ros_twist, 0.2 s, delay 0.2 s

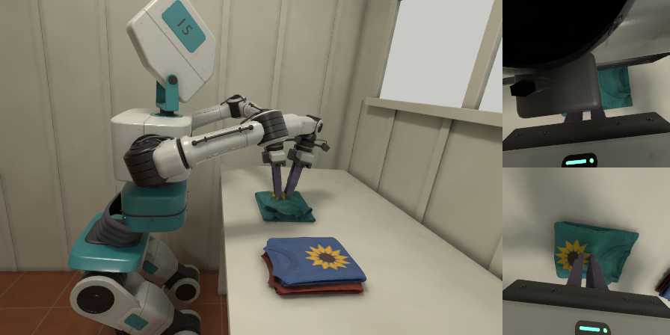R 507 3 59, -19 1 -98, -7 -100 0, 14. L 465 6 57, 19 -2 -98, -8 -100 0, 14. Base. Camera 149 -900 434, 21 93 -29, 98 -19 9

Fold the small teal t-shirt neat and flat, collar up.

right_twist: {linear: {x: -0.002, y: 0.008, z: -0.047}, angular: {x: 0.00, y: 0.03, z: 0.00}}
right_gripper: {position: 0.014}
left_twist: {linear: {x: 0.010, y: 0.006, z: -0.040}, angular: {x: -0.01, y: -0.04, z: -0.01}}
left_gripper: {position: 0.014}
cmd_vel: {linear: {x: 0.000, y: 0.000}, angular: {z: 0.00}}
